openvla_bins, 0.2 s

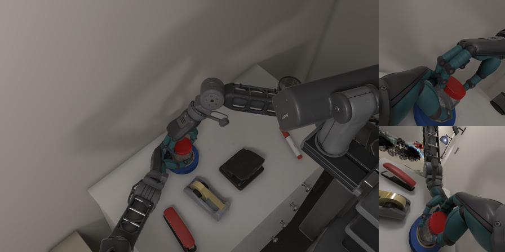R -24 61 1306, -1 53 85, -90 37 -24, 53, tips 14 12 124, 25 79 125, 7 80 125, -10 41 62. L -27 87 1348, 77 -18 62, 53 72 -45, 57, tips 16 -9 124, 24 -82 125, 7 -81 125, -10 -43 56. Camera 1240, 1 -53 -85

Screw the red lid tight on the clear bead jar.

128 129 129 128 161 180 100 128 129 127 128 128 128 128 128 128 128 128 127 128 128 128 128 128 128 113 128 128 128 128 128 128 128 128 128 128 128 128
